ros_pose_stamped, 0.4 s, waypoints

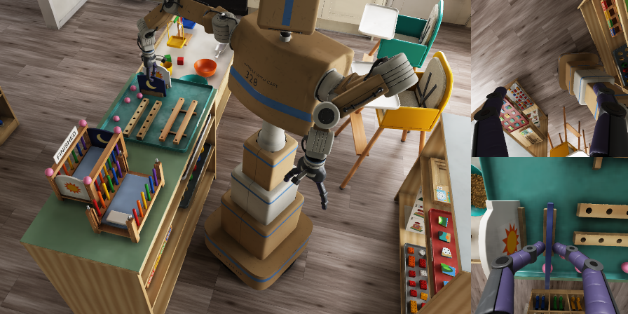R 98 -718 114, -1 0 -100, 87 49 0, 9, tips 0 -14 145, 0 12 144. L 324 372 416, 0 0 -100, 0 -100 0, 126, tips 0 75 146, 0 -74 147. Base. Camera 1037 700 1439, -49 -43 -76, -69 72 4
right_pose: {position: {x: 0.0982, y: -0.7179, z: 0.1137}, orientation: {x: -0.503, y: -0.864, z: 0.000, w: 0.004}}
right_gripper: {position: 0.0093}
right_thumb: {thumb_x: 0.0000, thumb_y: -0.0142, thumb_z: 0.1446}
right_index: {index_x: 0.0000, index_y: 0.0117, index_z: 0.1441}
left_pose: {position: {x: 0.3245, y: 0.3724, z: 0.4157}, orientation: {x: -1.000, y: 0.000, z: 0.001, w: 0.000}}
left_gripper: {position: 0.1261}
left_thumb: {thumb_x: 0.0000, thumb_y: 0.0745, thumb_z: 0.1460}
left_index: {index_x: 0.0000, index_y: -0.0741, index_z: 0.1465}
base: {forward: 0.0000, left: 0.0000, turn_left: 0.000}

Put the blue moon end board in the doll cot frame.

right_pose: {position: {x: 0.0968, y: -0.7171, z: 0.0834}, orientation: {x: -0.504, y: -0.864, z: 0.000, w: 0.001}}
right_gripper: {position: 0.0106}
right_thumb: {thumb_x: 0.0000, thumb_y: -0.0112, thumb_z: 0.1445}
right_index: {index_x: 0.0000, index_y: 0.0090, index_z: 0.1444}
left_pose: {position: {x: 0.3239, y: 0.3724, z: 0.4159}, orientation: {x: -1.000, y: 0.000, z: 0.001, w: 0.000}}
base: {forward: -0.0009, left: -0.0004, turn_left: 0.000}
